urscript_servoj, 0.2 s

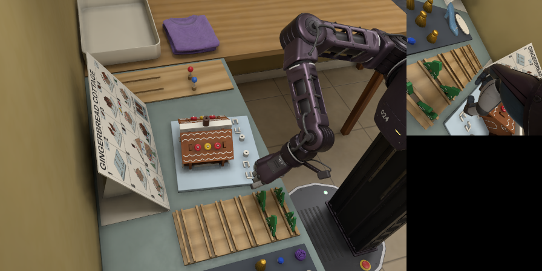R joints 109 9 -116 102 67 -71 85, 502 45 968, -1 -22 -97, 98 20 -6, 17, tips 14 19 90, 14 60 91, 5 37 62, -8 34 55, -18 33 50. Torso joints 653. Base. Camera 818 435 1750, -20 -58 -79, -96 26 5
servoj([1.9071, 0.1493, -2.0193, 1.7852, 1.1780, -1.2373, 1.4811])
rq_move(202)
set_thumb([0.014, 0.019, 0.090])
set_index([0.014, 0.060, 0.091])
set_middle([0.005, 0.037, 0.062])
set_ring([-0.008, 0.034, 0.055])
set_little([-0.018, 0.033, 0.050])
set_torso([0.653])
set_base([0.000, 0.000, 0.0000])

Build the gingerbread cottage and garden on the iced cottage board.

servoj([1.9344, 0.0513, -2.0247, 1.8513, 1.1529, -1.2543, 1.8006])
rq_move(201)
set_thumb([0.014, 0.018, 0.090])
set_index([0.014, 0.061, 0.092])
set_little([-0.017, 0.033, 0.050])
set_base([0.000, 0.000, -0.0001])
